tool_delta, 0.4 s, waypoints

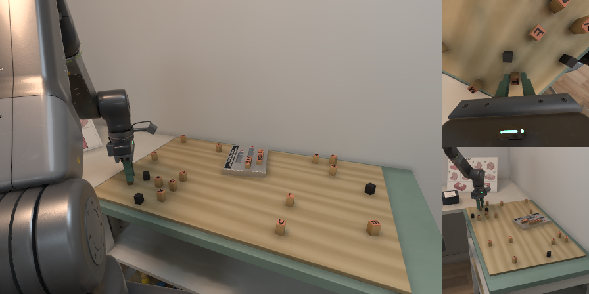R -293 381 667, 0 100 0, 26 0 -97, 25. Camera 423, -2 41 91, 100 4 0

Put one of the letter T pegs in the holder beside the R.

R500500500500500498475
